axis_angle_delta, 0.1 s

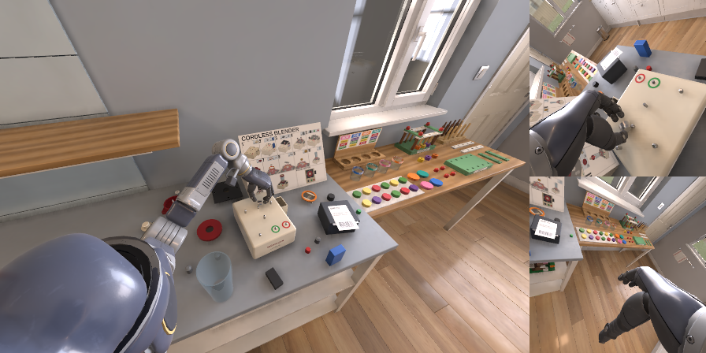R 400 -377 341, 0 0 -100, 100 0 0, 96, tips 15 -12 123, 21 106 124, 4 106 125, -13 107 122, -28 104 102. L 541 296 129, 1 5 -100, -48 88 4, 23, tips 15 -27 125, 24 -66 126, 7 -65 126, -10 -40 66, -21 -39 59. Base. Head 28 39. Camera 108 40 656, 68 37 -64, 48 -88 0

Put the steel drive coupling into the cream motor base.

right position: 0.0 0.0 0.0; rotation: -0.36 -0.93 -0.02 0.1
left position: -0.3 0.1 -0.1; rotation: -0.97 -0.22 0.00 2.0; gripper: 1.1; thumb: 0.1 -0.6 -0.1; index: -0.1 0.4 -0.1; middle: 0.0 0.3 -0.1; ring: 0.0 0.0 0.0; little: 0.0 0.0 0.1
base: 0.0 0.0 0.0
head: -0.1 0.0
